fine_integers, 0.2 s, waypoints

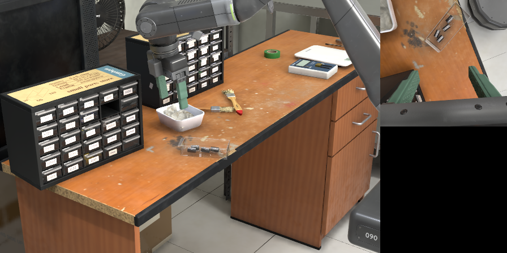R 181 -600 170, -14 5 -99, 34 94 0, 80. Camera 1337 299 734, -74 -54 -40, -59 81 -1
18101,-59955,17049,-5183,-29454,-358,7998

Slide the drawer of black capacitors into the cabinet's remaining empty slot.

14607,-58284,17444,-10950,-28149,-719,7998
